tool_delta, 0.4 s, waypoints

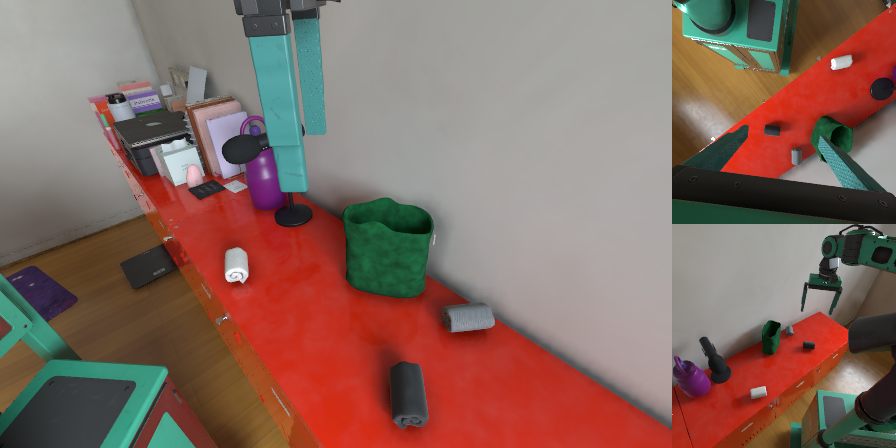R -39 124 313, 0 100 0, 9 0 100, 128. Camera 1228, -4 59 81, 100 6 0

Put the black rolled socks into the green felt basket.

R441480647500500500500
